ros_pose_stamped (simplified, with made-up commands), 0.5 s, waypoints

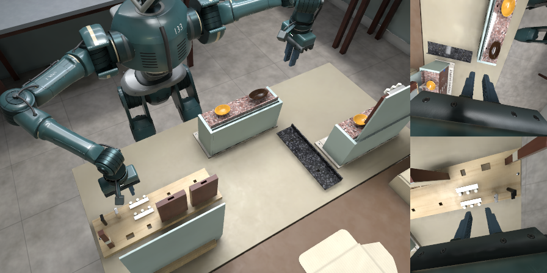R 465 -317 128, 0 0 -100, 1 -100 0, 30. L 398 342 381, 0 -1 -100, -100 0 0, 18. Base. Camera 967 -293 1039, -52 28 -81, 48 88 0
right_pose: {position: {x: 0.4649, y: -0.3173, z: 0.1276}, orientation: {x: -1.000, y: -0.004, z: 0.001, w: 0.001}}
right_gripper: {position: 0.0305}
left_pose: {position: {x: 0.3977, y: 0.3421, z: 0.3808}, orientation: {x: 0.707, y: -0.707, z: 0.001, w: 0.003}}
left_gripper: {position: 0.0181}
base: {forward: 0.0000, left: 0.0000, turn_left: 0.000}

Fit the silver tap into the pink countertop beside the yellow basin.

right_pose: {position: {x: 0.4770, y: -0.3706, z: 0.1043}, orientation: {x: -1.000, y: 0.000, z: 0.001, w: 0.001}}
left_pose: {position: {x: 0.3977, y: 0.3421, z: 0.3805}, orientation: {x: 0.708, y: -0.707, z: 0.001, w: 0.003}}
